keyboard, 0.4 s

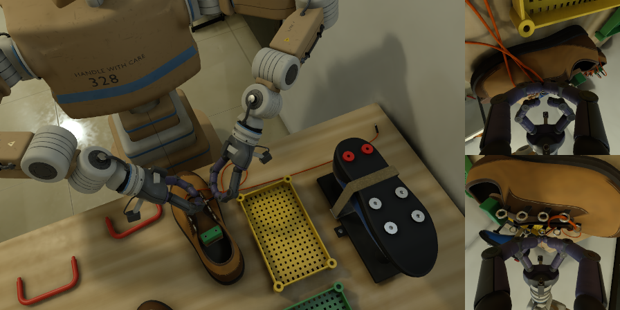R -109 684 266, 72 69 3, -45 44 78, 13, tips 0 -15 130, 0 15 131. L -78 702 274, -46 62 -63, 45 -45 -77, 0, tips 0 9 130, 0 -8 131. Base. Camera 794, -5 88 48, 100 5 0

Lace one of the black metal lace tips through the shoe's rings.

R> d2 f8 s3 L> a7 r1 s3
